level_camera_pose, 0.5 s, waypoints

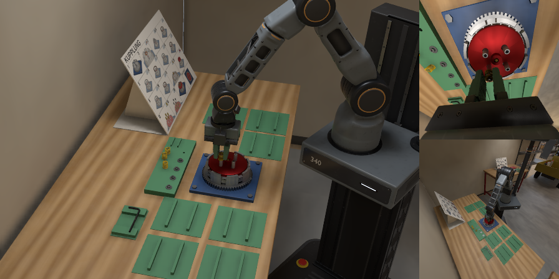R 70 984 1377, 1 100 0, 98 -1 -20, 17. Base. Camera 1088, 2 56 83, 100 -4 0
R518746594501600500598499480017 B500500500

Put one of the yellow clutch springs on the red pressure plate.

R518749594501600500598499480014
